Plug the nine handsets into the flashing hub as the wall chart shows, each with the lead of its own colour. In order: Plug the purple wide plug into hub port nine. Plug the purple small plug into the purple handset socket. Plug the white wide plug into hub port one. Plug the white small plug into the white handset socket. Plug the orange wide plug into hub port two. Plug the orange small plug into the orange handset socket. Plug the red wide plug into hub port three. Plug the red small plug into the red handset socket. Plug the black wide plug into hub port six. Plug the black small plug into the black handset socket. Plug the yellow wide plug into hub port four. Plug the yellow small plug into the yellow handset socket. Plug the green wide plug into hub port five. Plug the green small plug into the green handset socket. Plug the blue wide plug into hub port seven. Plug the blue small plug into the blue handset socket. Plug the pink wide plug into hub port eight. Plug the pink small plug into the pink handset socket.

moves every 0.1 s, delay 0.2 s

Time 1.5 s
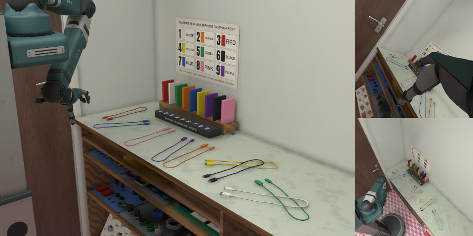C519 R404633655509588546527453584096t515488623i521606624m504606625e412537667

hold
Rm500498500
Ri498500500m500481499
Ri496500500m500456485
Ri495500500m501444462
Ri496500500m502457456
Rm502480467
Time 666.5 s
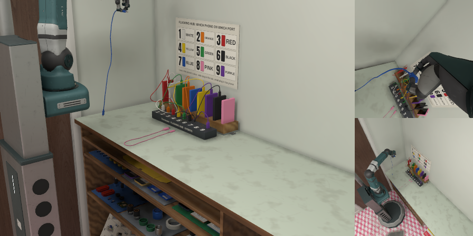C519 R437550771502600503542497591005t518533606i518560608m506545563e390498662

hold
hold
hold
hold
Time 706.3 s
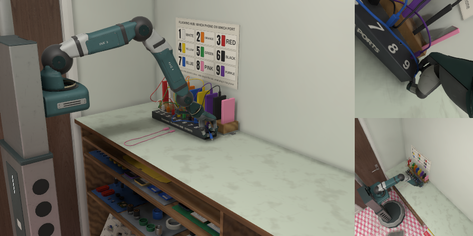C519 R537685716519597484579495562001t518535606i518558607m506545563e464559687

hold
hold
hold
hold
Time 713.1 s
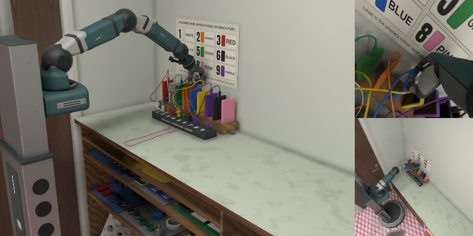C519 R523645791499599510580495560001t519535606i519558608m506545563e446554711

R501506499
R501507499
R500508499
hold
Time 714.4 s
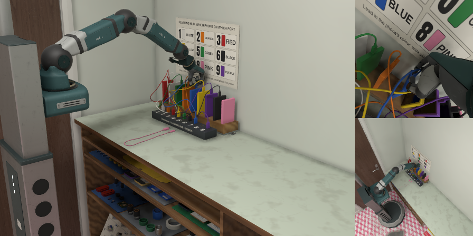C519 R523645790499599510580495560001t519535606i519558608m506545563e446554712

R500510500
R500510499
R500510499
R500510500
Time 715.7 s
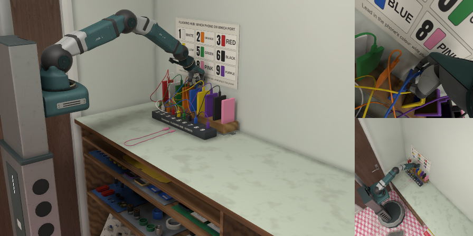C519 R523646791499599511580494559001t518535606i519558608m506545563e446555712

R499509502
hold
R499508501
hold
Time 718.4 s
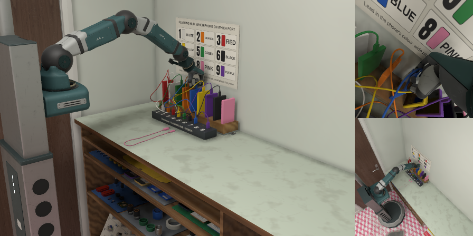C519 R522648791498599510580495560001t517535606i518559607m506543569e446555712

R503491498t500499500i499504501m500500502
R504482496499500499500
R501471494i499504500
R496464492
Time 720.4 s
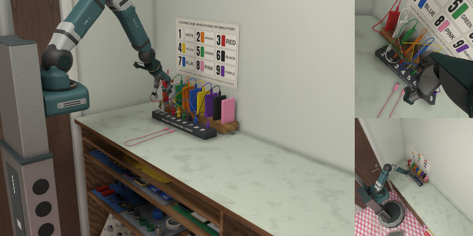C519 R479650753493600497573507568043t515508619i515589622m506543574e431523699

R495533495t500499501i500500501
R497530497498499501500t500499500
R498528498498499501500
R499526500
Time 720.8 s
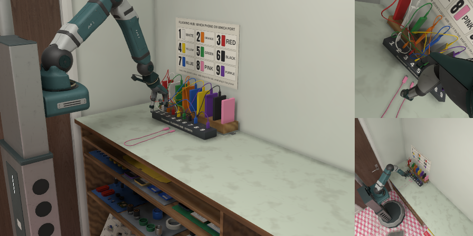C519 R477663751491599493571511569047t516505624i515590625m506543574e434530704

R500524500499499500500
R499521500
R500513500
R500505500500500500500
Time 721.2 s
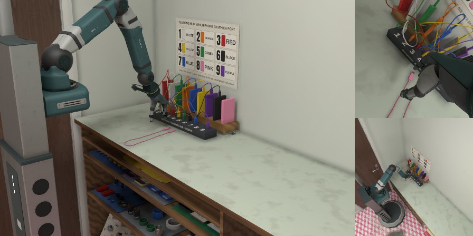C519 R476675751490599490570514570048t516504624i515590625m506543574e439538708

R500500500
hold
hold
hold
R500504500
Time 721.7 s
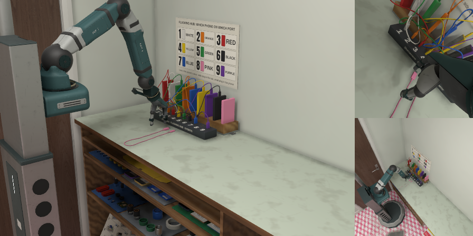C519 R476678751490599490570514570048t516504624i515590625m506543574e440541709

R500508500
R500510500
R500510500
R501509499
R503508497500501500500
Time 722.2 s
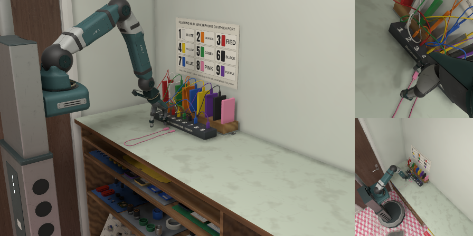C519 R476682751490599490570514570048t516504624i515590625m506543574e441544710

R507504495500502500500
R509501494500502500500
R510501493500502500500
R509501492500503500500
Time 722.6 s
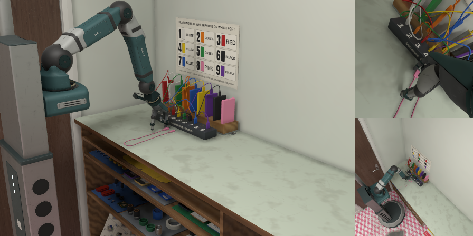C519 R477684750490599490571514569048t516504624i516589625m506543574e442545710

R508501490500503500500i499501499
R506501489
R505501489499502500500
R504499490500502501500t500501499i500497496
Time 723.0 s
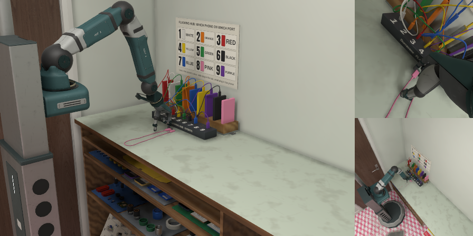C519 R481684747490599491573513567048t516504624i516590625m506543574e444546708

R502496493500502501500t499505492i500494492
R501491496500501500500
R500486499i500497495
R500484502t500501499i500499500
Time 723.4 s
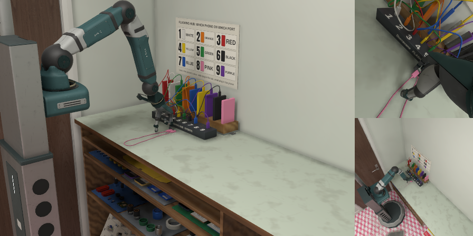C519 R482683743489599491575514564042t515507621i515585619m506543574e445544706

R500489502t498501499i500500499
Rt498501498
Rt501501498
hold
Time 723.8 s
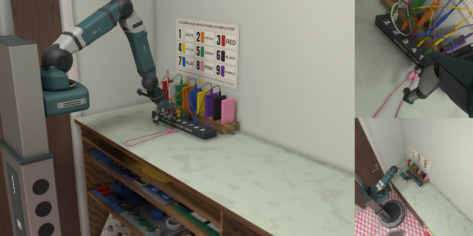C519 R482678744490599491575514565039t515509617i515584617m506543574e443540705

R499500499t502498503i500504506
R496501494t498494508i500506509
R493503488t500496508
R492503485500501500500
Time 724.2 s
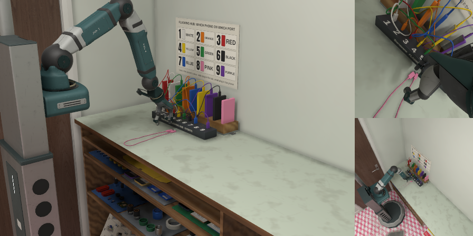C519 R482678743489599491575514565040t515510616i515585617m506543574e443540705

R492503484500502500500t502500502
R493505487t501499501
R494507490500501500500
R496508493
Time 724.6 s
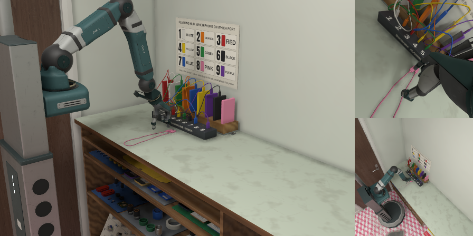C519 R478679737489599491576514563046t516505624i515590625m506543574e444539703

R499508497
R501508499
R503507499500501500500
R505505496
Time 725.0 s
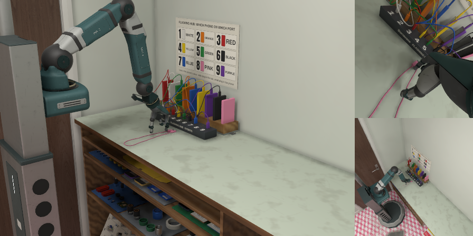C519 R477682735489599491577514563048t516504624i515590625m506543574e445541704

R507502494500502500500
R508501493500502501500
R509501493500503501500
R509501493
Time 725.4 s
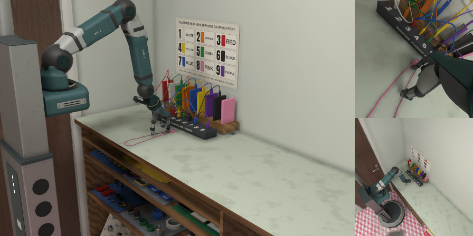C519 R479684733490599492578513561047t516504624i516590625m506543574e447543703

R508501493500502500500
R506500498
R505500503i499501501
R507500507499499501500
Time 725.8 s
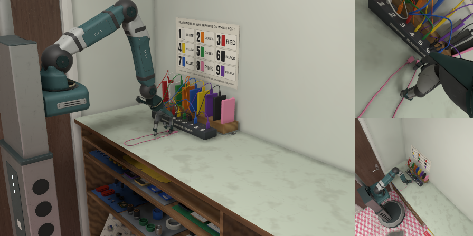C519 R483684731489599492580513558047t516504624i516589625m506543574e448543701

R508500507
R510501506500500500500
R512501503500501500500i500502499
R513501497500502500500i500503499
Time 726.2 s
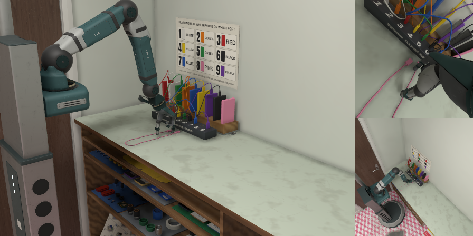C519 R485684733489599492580514559047t516504624i515589626m506543574e448544702

R513501490500503500500
R513501486500504500500
R513501485500504500500
R512501484500504500500
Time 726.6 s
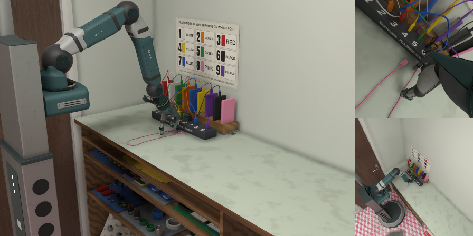C519 R491684732489599492582514556048t516504624i515591625m506543574e451545699

R510500483500504501500
R508500482500505501500
R507501482500504500500
R506501481500504500500
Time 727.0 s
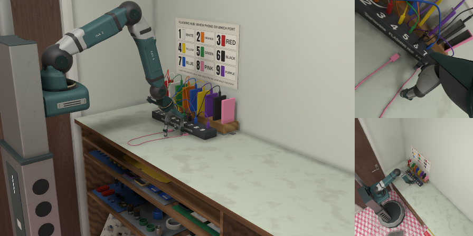C519 R495684726488599493585514552048t516504624i515591625m506543574e453545696

R505501482500504500500i500499500
R503501488
hold
Ri500499500
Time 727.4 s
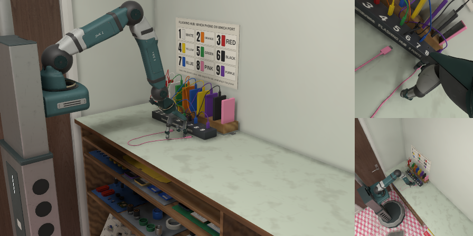C519 R497684719488599494588513546048t516504624i515591625m506543574e455545692

Ri500498500
R500499499
R499494500
R496489502500499500500
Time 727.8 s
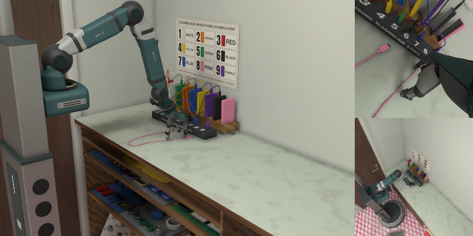C519 R497684718488599494588513546048t516504624i515591625m506543574e455544692

R489487504501498499500
R481488506502497496500i500501500
R470492509504495493500
R462497511505493492500
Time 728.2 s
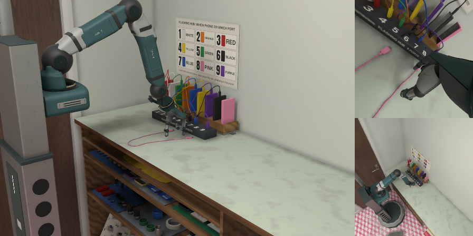C519 R494680719490599494587512548047t516504624i515589625m506543574e452540692

R457499512506492491500
R457499512506492491500
R461501511506492492500
R467504510505493493500
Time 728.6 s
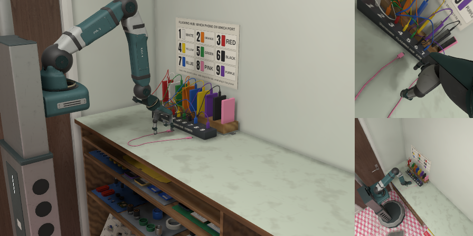C519 R478678724503600502582497557048t516504624i515590625m506543574e447539699

R477509509504495496500
R486511507502497498500
R491512505501498500500
R493512505500498500500
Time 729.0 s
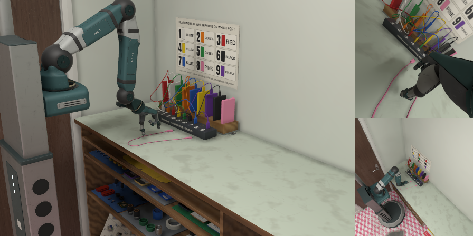C519 R468680727510599508577487563048t516504624i515590625m506543574e446543704

R493508508500497500500
R492504510500496500500
R491501512500496500500
R490501514500496500500
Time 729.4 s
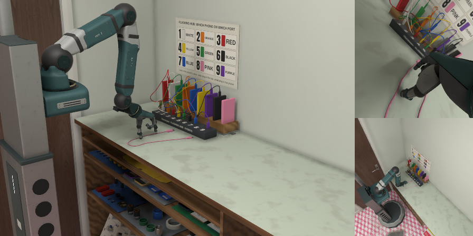C519 R464684729511599509574486566048t514504624i515590625m506543574e446548708

R487501517500495500500
R484501521501493500500t502500500
R482501523501493500500
R481501524500492500500t503500500
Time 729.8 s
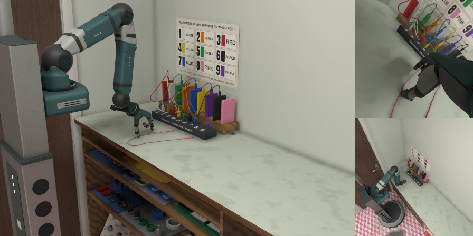C519 R460684735510599509569487571048t514504624i515590625m506543574e442548712

R481501525500492500500
R481501525501493500500
R481501525501493500500t503500500
R482501524501493500500
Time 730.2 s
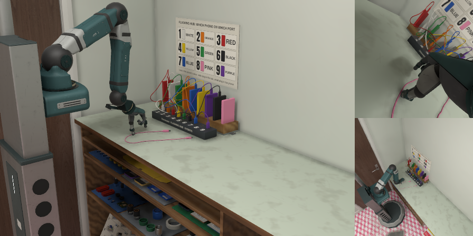C519 R451684746508599510560487579048t514503624i515590625m506543574e433548719

R482501524501493500500t503501501
R482501524500493500500t503501501
R482501523500494500500
R484500522501494500500
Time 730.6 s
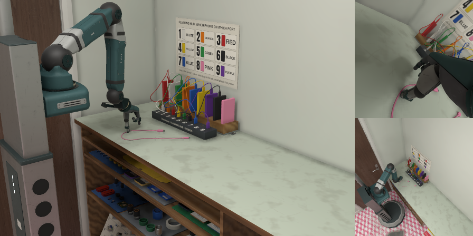C519 R444684755507599512552486584049t515502624i515590625m506543574e428548723

R489496516501496500500t503502500
R494491509t503502500
R499485501t499501500
R501483497t498500500
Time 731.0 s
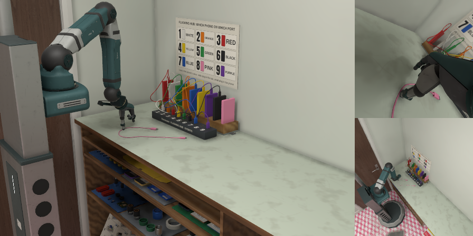C519 R438683764506599512545487588049t517503624i515590625m506543574e423547725

R502489498
hold
hold
hold
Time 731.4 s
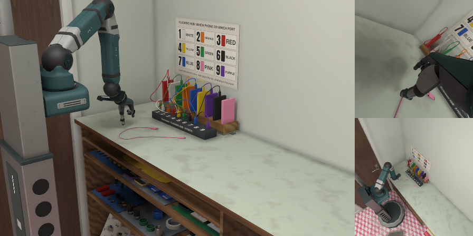C519 R438678764506599512545486588048t516504624i515590625m506543574e421542723

hold
hold
hold
hold
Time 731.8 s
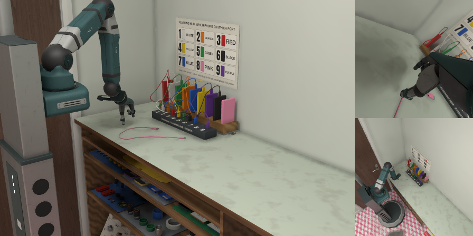C519 R438678764506599512545486588048t516504624i515590625m506543574e421542723

hold
R512500496499502500500t500501498i500497496
R526501492497504499500t501508492i501488483
R536502489496505499500t500511483i501488483
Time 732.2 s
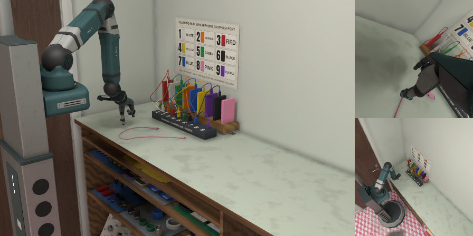C519 R439678764507599512545486588048t516504624i515590625m506543574e421542723

R541502488496506499500t500510484i501490487
R543502487495506499500t500509489i501491496
R544502486495505499500t500509496i501489500
R541502487496505499500t501511499i501495500
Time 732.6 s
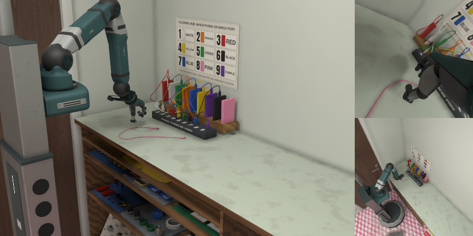C519 R456679758509600505553491584027t516517608i516574607m506543574e431542717

R536501489496504499500t501509499i501495500
R530501490497503499500t500498499i500498499
R523501492497502500500t500500498i501493497m500500498
R514500495t500499500i500499500m500500501
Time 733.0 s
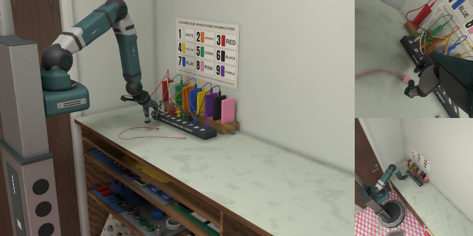C519 R470679754510600499558495582013t517527606i518567608m506543574e436542713

Rt500502501i500500501m500500501
Rt500503501m500500501
Rt500503499i500496499m500500499
R500502500t501502500i500500501m500501500
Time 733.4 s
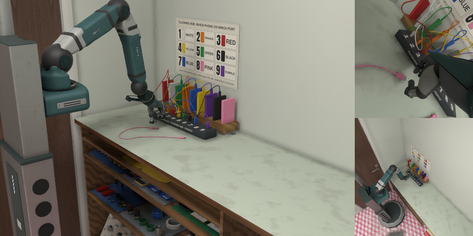C519 R475680753510599496559497581013t517526606i518565607m506543574e439543711

R495509504501499500500i500501500
R490515507501497500500t500500501m500500501
R489517507500497500500i500501500
R492516505500498500500
